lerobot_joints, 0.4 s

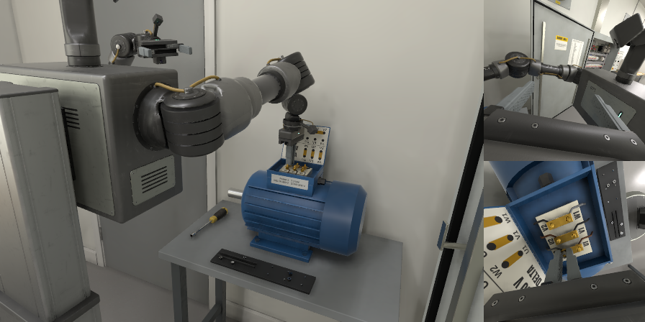R joints 101 8 -122 48 -74 28 44, 675 -211 302, 0 0 -100, -100 5 0, 9. L joints 72 29 -24 116 -58 44 -89, 370 61 673, -46 -89 -7, -88 46 -6, 110. Torso joints 778. Base. Camera -395 -632 701, 81 47 -33, 51 -86 2
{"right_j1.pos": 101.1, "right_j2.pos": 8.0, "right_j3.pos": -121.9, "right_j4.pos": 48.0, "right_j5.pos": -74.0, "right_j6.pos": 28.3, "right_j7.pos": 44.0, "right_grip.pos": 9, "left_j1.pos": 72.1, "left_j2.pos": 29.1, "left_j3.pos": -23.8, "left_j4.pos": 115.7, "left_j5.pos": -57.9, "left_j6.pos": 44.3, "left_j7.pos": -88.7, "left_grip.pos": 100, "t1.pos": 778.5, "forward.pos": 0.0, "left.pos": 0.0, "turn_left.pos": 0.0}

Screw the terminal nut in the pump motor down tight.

{"right_j1.pos": 101.0, "right_j2.pos": 8.1, "right_j3.pos": -121.3, "right_j4.pos": 48.0, "right_j5.pos": -74.5, "right_j6.pos": 27.7, "right_j7.pos": 96.6, "right_grip.pos": 6, "left_j1.pos": 72.2, "left_j2.pos": 29.0, "left_j3.pos": -23.8, "left_j4.pos": 115.6, "left_j5.pos": -57.9, "left_j6.pos": 44.2, "left_j7.pos": -88.6, "left_grip.pos": 100, "t1.pos": 777.8, "forward.pos": 0.0, "left.pos": 0.0, "turn_left.pos": 0.0}
